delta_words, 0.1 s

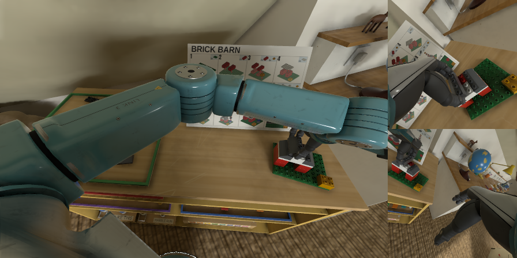R 456 259 -18, 0 100 0, 53 0 85, 96, tips 15 -12 123, 21 106 124, 4 106 125. L 309 366 254, 0 100 0, -32 0 -95, 57, tips 15 -9 124, 23 -81 125, 6 -82 125. Base. Head 32 49. Camera 457, 0 76 66, 100 0 0

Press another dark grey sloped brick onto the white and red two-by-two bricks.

R right 0t500500500 L down 3 tipaway 0 close 15t503463492i498520497m500519495
